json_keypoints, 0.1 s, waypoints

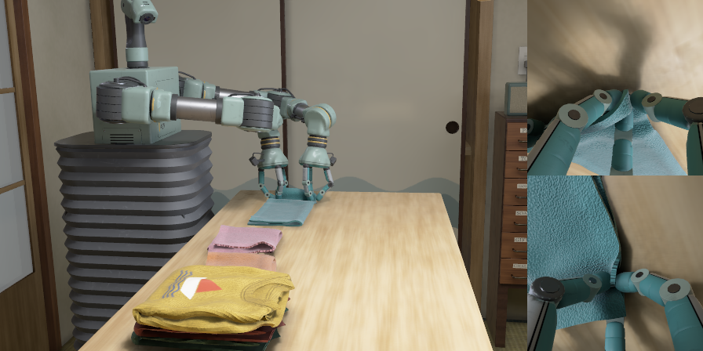R 415 84 834, 13 -20 -97, -52 82 -24, 4, tips 0 -12 143, 8 4 143, -8 5 143. L 518 76 840, -12 -21 -97, 99 -5 -11, 14, tips 0 24 143, 8 6 147, -10 5 148. Base. Camera 737 -1786 1290, -19 96 -20, 98 18 -3
{"right": {"points": [398.8, 108.3, 950.6, 420.8, 74.5, 836.9, 408.6, 93.8, 831.3], "thumb": [0.0, -11.6, 143.5], "index": [7.9, 4.0, 142.9], "middle": [-7.6, 4.5, 142.9]}, "left": {"points": [532.9, 100.5, 956.7, 535.6, 74.8, 838.2, 501.4, 76.5, 842.1], "thumb": [0.0, 24.4, 143.4], "index": [8.3, 6.0, 147.3], "middle": [-9.7, 5.2, 148.4]}, "base": [0.0, 0.0, 0.000]}

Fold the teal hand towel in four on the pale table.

{"right": {"points": [398.9, 108.3, 956.6, 421.7, 73.1, 843.3, 407.7, 95.1, 836.9], "thumb": [0.0, 4.7, 133.7], "index": [-13.0, -7.5, 127.0], "middle": [13.1, -7.6, 126.9]}, "left": {"points": [533.1, 97.3, 960.9, 545.8, 72.3, 841.1, 491.9, 75.1, 847.2], "thumb": [0.0, 11.6, 137.6], "index": [-27.5, 16.0, 120.3], "middle": [28.2, 16.2, 119.3]}, "base": [-0.2, -0.7, 0.000]}
